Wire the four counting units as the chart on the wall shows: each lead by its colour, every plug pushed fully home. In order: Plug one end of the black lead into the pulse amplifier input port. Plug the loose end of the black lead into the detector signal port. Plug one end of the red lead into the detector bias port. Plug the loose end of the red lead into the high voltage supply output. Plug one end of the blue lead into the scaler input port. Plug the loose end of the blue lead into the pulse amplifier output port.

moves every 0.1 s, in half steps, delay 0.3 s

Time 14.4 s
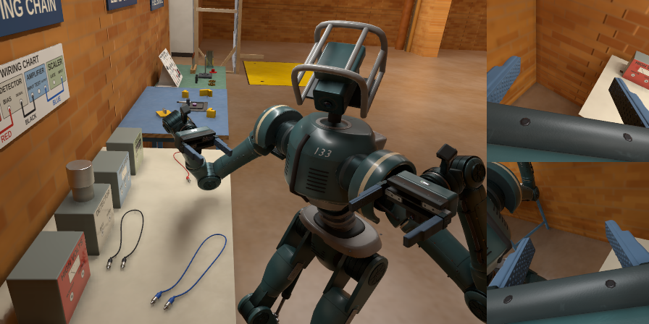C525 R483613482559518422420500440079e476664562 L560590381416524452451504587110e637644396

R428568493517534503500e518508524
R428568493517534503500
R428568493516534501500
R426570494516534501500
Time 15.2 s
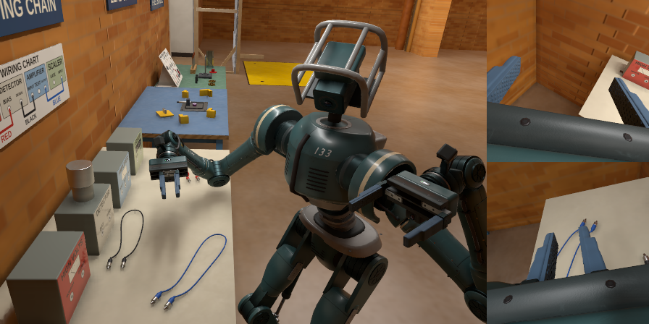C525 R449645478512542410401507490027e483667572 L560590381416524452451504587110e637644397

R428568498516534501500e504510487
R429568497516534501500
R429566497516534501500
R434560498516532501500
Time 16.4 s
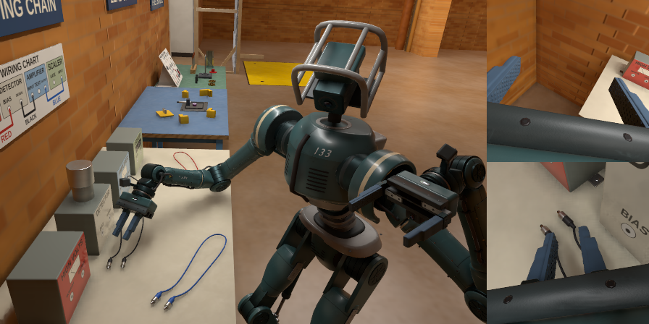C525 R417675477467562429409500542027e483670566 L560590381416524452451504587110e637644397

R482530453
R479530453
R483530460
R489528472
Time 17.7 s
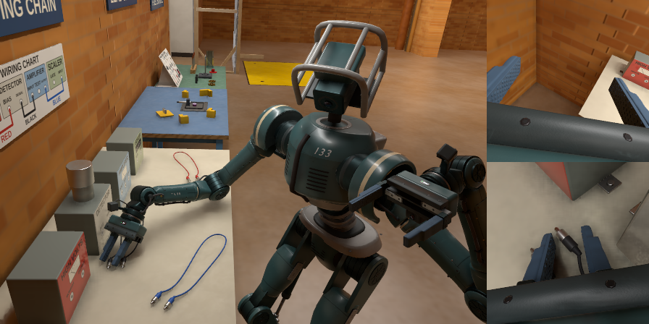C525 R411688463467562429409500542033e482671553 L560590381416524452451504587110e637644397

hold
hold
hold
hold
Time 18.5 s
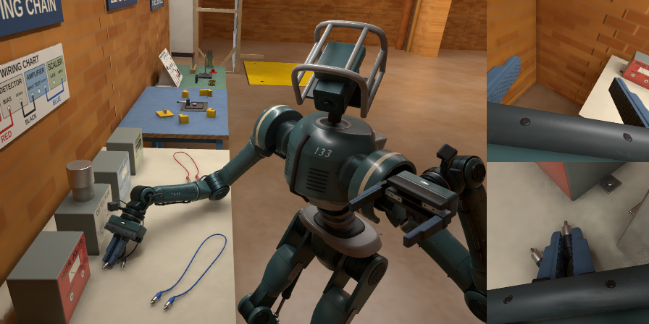C525 R411687463466562429410500543012e483672554 L560590381416524452451504587110e637644397

R529462569500532500500
R514478588500534500500e538518544
R501490600500532500500e541516547
R499498501500502500500
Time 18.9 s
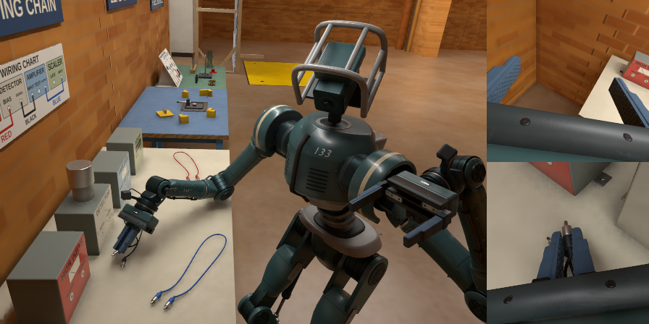C525 R420678471454561436419500559012e489675561 L560590381416524452451504587110e637644397

hold
hold
hold
hold
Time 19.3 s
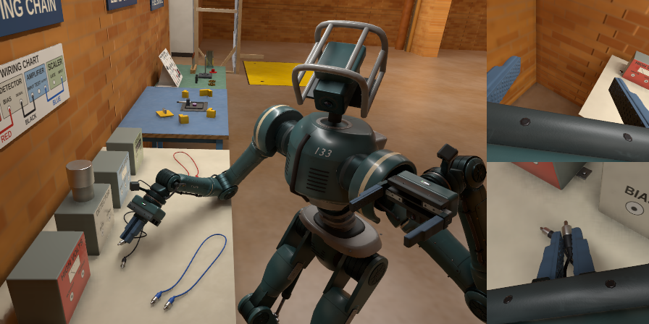C525 R420676476449561439423500564012e490676562 L560590381416524452451504587110e637644397

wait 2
R497500500e480480525
Re463460548
R497498500e459450552
Re462448546
Re463446542
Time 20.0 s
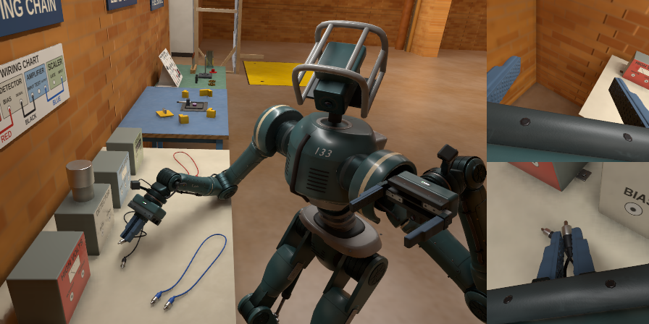C525 R420676476449561440423500564012e486671567 L560590381416524452451504587110e637644397

Re464446535
Re467446530
R500498500499498501500e470446527
Re473448521
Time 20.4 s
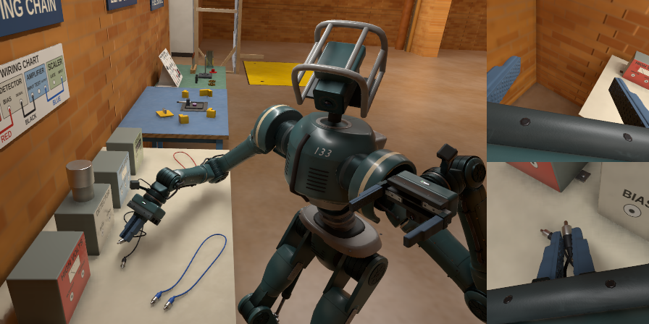C525 R420676475449561440423500564012e478660576 L560590381416524452451504587110e637644397

R500500500500500500500
hold
hold
R499496501
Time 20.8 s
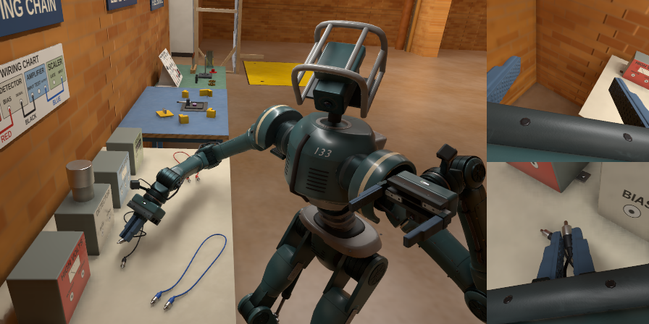C525 R420676476449561439423500564012e472651580 L560590381416524452451504587110e637644397

R500478511500508500500
R500458525500516500500e496482513
R498454552500524500500
R497462579500530500500
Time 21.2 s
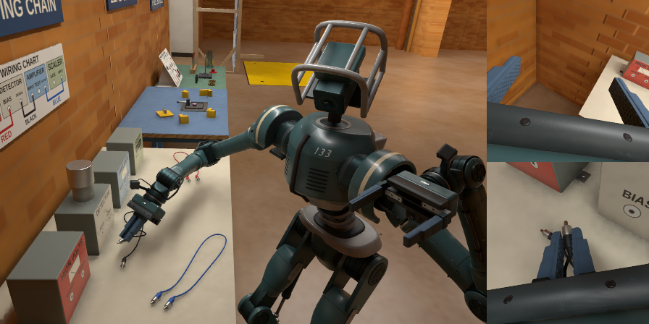C525 R420675476449561440423500564012e472650580 L560590381416524452451504587110e637644397

R495484598500532500500
R494504607500532500500
R494516610500530500500
R495518612501530501500
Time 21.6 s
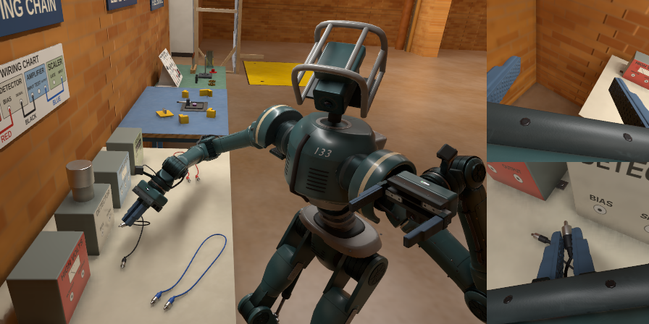C525 R419666489438561450437500578012e475644590 L560590381416524452451504587110e637644397

R497516610501530501500
R497516607500530500500
R495516609500530500500
R494516607500530500500
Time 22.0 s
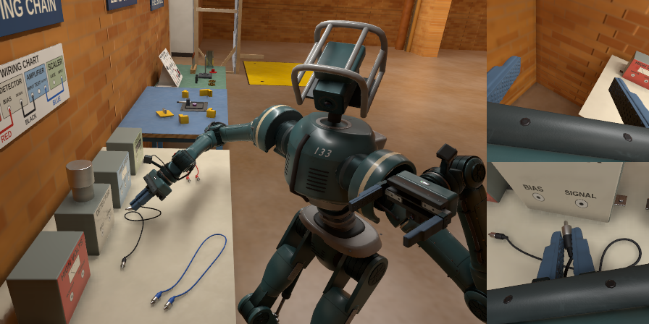C525 R418670514428561466457500590012e483632605 L560590381416524452452504587110e637644397

R484516598500530500500
R471518582500530500500
R463516554501524499500
R463514525501518499500
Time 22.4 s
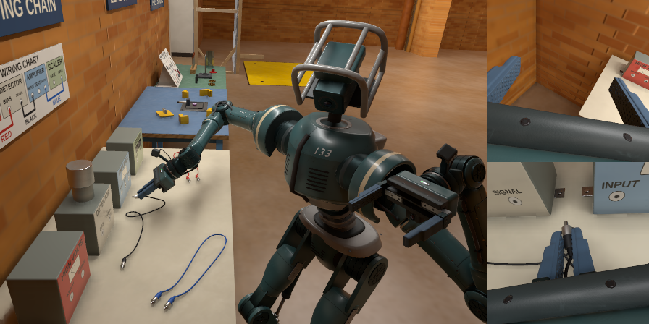C525 R417673537422561483478500598012e487612612 L560590381416524452451504587110e637644397

R476508507500510500500
hold
hold
hold
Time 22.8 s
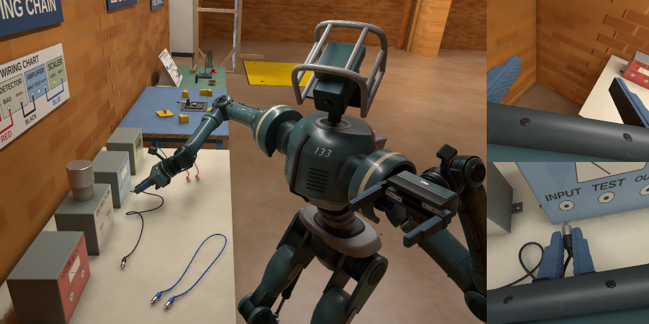C525 R409677547421561496494500600012e486617612 L560590381416524452451504587110e637644397

hold
hold
hold
hold
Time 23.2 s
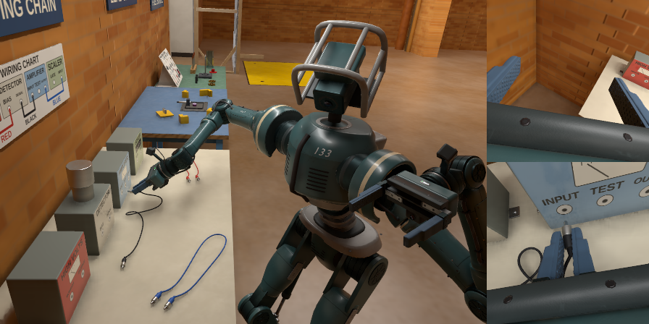C525 R409676547421561496495500600012e486617611 L560590381416524452451504587110e637644397

hold
hold
hold
hold
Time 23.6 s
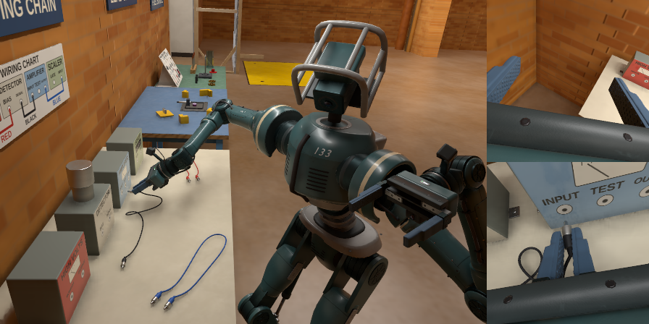C525 R409676547421561496494500600012e486617611 L560590381416524452451504587110e637644397

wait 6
R489504500
R477508500
R475506500
R480502500
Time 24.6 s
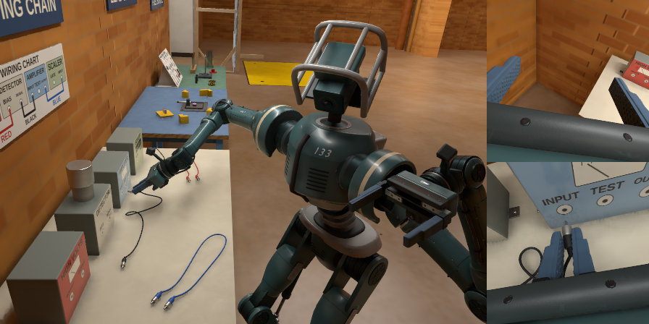C525 R409676547421561496494500600012e486618611 L560590381416524452451504587110e637644397

R483500500
R483500500
R482500498
R480500500
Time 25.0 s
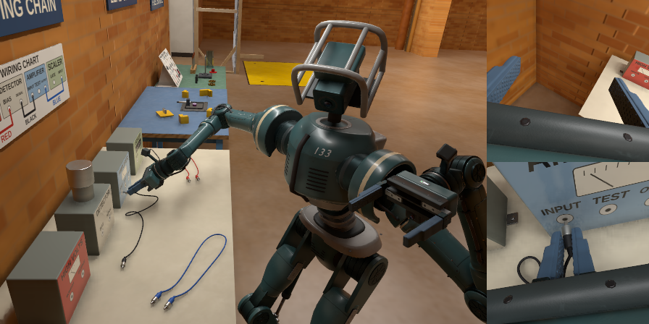C525 R404677547421561496494500600012e485623610 L560590381416524452451504587110e637644397

R482500501
hold
R497500500
R503500500
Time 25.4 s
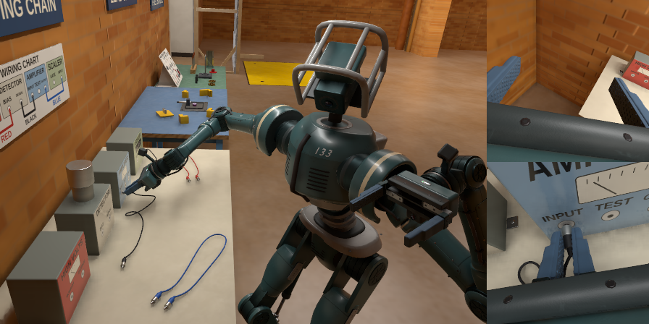C525 R401677546421562496494500600012e485625609 L560590381416524452451504587110e637644397

R504500501
hold
hold
R503500500500502500515
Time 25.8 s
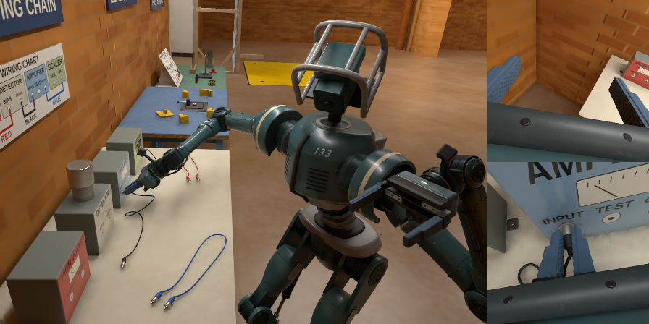C525 R401678546421561496494500600012e485625610 L560590381416524452451504587110e637644397

hold
hold
hold
R503496500
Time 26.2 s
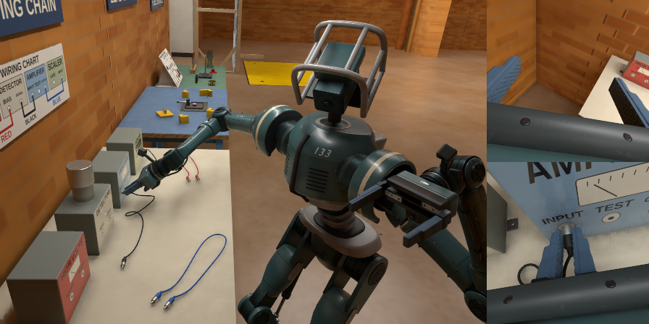C525 R402678546421561496495500600022e485625610 L560590381416524452451504587110e637644397

R516482501
R531466500
R547450490500496500500
R554446480501492499500
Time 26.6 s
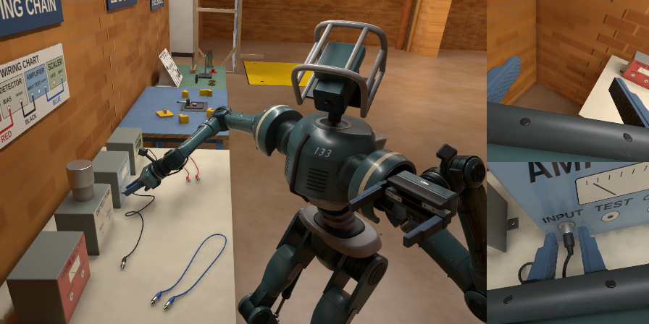C525 R403676547421561496495500600027e485623610 L560590381416524452451504587110e637644397

R543460469503482497500
R526480458501472496500
R517494449501466496500
R514498444503464497500
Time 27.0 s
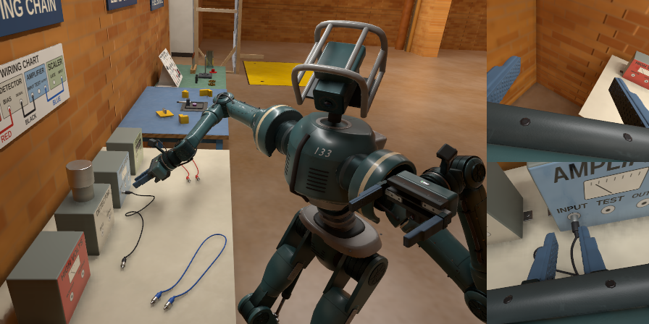C525 R413666543421561491488499599027e487608612 L560590381416524452451504587110e637644397

R514500441503464497500
R512502441504464496500
R513502442504464496500
R513502442503464497500
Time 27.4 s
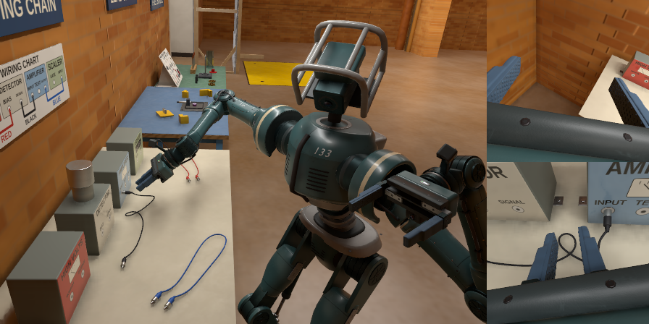C525 R417665529429564471460497591027e487610612 L560590381416524452451504587110e637644397

R513502442503464497500
R513502442503464497500e487544484
R512504443504464496500
R509504443504464496500
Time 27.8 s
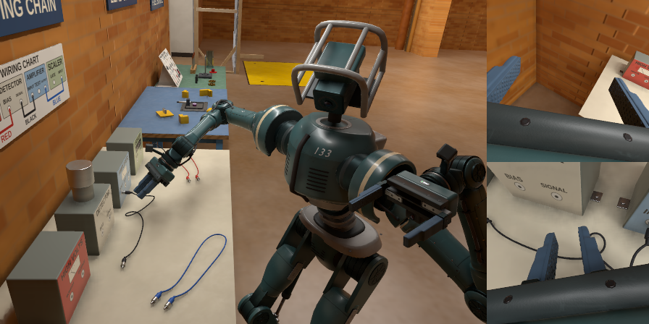C525 R420665518439566456439496579027e485621610 L560590381416524452451504587110e637644397

R507508445503464497500
R506510446503464497500
R505510448503464497500
R503510446503464497500
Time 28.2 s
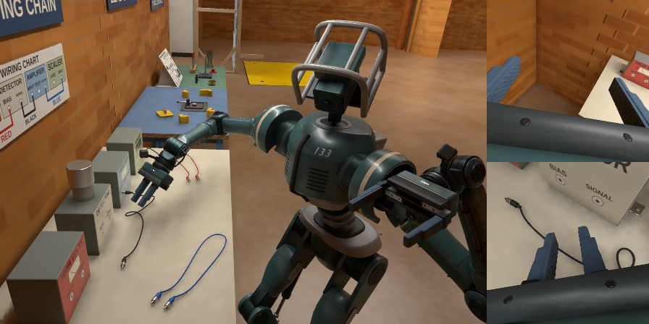C525 R422666506454569444420496560027e481631604 L560590381416524452451504587110e637644397

R502512448503464497500
R500514449503464497500
R496514450503464497500
R493516450503466497500
